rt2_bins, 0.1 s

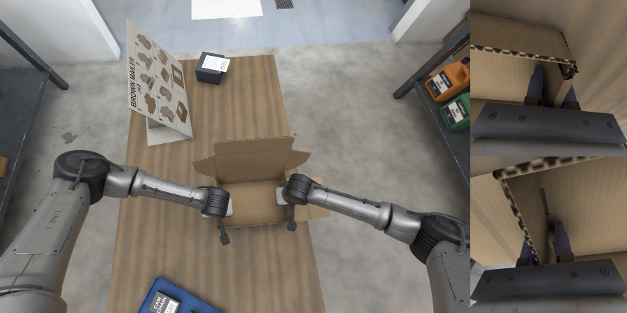R 378 -174 826, 1 1 -100, -14 99 1, 20. L 320 69 837, 0 3 -100, -15 99 3, 18. Base. Head 3 68. Camera 217 3 1618, 38 2 -93, 6 -100 0

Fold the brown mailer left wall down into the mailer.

0 128 128 128 128 128 128 202 133 129 128 128 128 128 207 128 128 128 128 128
